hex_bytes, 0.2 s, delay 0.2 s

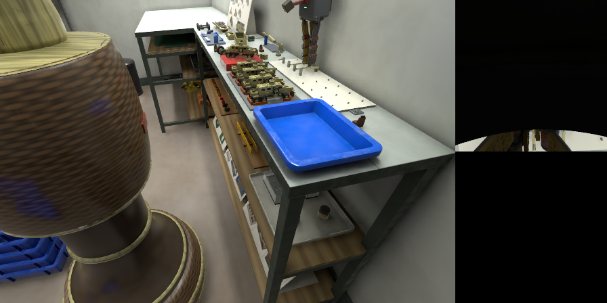R 268 230 772, 14 99 3, 22 0 -97, 2. Base. Camera 1052, -2 62 78, 100 4 0

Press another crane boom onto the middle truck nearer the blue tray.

7F4824703800800800FFF800800800
